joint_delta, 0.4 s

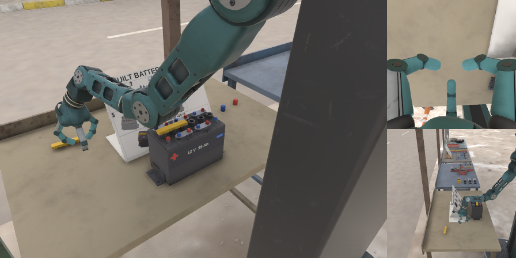R joints -18 33 62 27 -65 135, 570 211 111, 0 0 -100, -52 -85 0, 42, tips 0 -29 137, 25 15 136, -26 15 137. Torso joints 828. Base. Camera -216 289 664, 69 -45 -57, -54 -84 1

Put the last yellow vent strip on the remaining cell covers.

R500500501500499501501t500499500i500500500m501500500 B613502520
